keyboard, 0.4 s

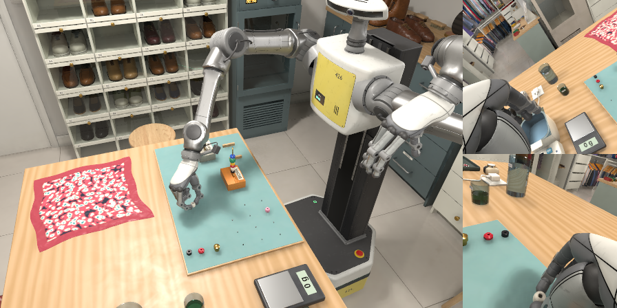R -127 850 803, 25 94 -23, -67 0 -74, 3, tips 17 36 122, 19 64 124, 7 47 74, -10 44 65. L 330 473 583, 0 100 0, 92 0 40, 104, tips 9 10 133, 25 -112 135, 6 -113 135, -11 -113 131. Base. Camera 888, 0 62 78, 100 1 0

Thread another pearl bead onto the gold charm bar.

R> d15 r43 w66 x3
